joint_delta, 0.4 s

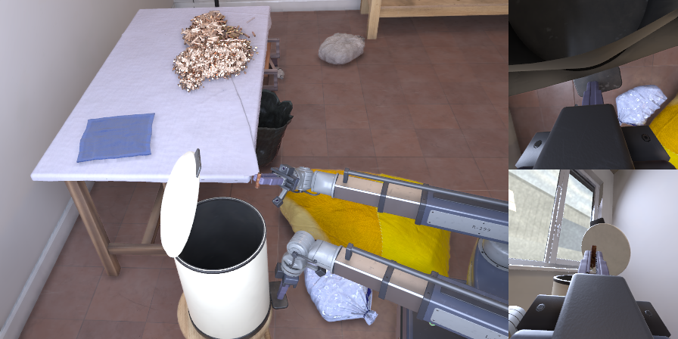R joints 7 88 116 128 -74 -102, 737 -68 759, 36 72 59, 89 -45 0, 9. L joints -15 75 105 -7 -78 29, 667 32 389, 23 6 -97, 23 -97 0, 0. Torso joints 131. Camera 493 766 1568, 22 -71 -66, -97 -25 -5

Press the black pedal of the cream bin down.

R459510510508533473491 L500500500500500501501
